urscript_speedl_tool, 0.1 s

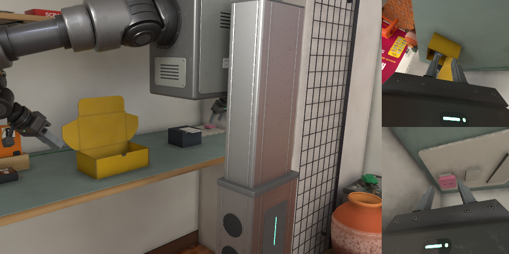R 144 351 1842, -30 83 47, -75 10 -65, 57. L -424 283 1030, 51 70 51, -80 16 58, 30. Base. Camera 415, 0 21 98, 100 -2 0

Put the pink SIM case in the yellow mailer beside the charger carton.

speedl(in_tool([-0.038, 0.005, 0.118, 0.00, 0.00, 0.00]), a=5) # right
rq_move(106) # right
speedl(in_tool([0.000, 0.000, 0.000, 0.00, 0.00, 0.00]), a=5) # left
rq_move(185) # left
set_base([0.000, 0.000, 0.00])
